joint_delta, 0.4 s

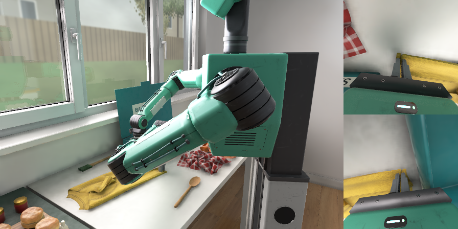R joints 81 63 -117 115 73 -61 -86, 442 -334 17, -4 3 -100, -61 -79 1, 4. L joints 53 -15 -95 86 52 -90 63, 325 -250 17, 3 -5 -100, 62 78 -2, 5. Torso joints 691. Base. Camera 182 770 543, 9 -97 -24, -100 -9 0

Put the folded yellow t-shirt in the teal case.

R497496500496501503500502 L500503498499498501498499 B500500500
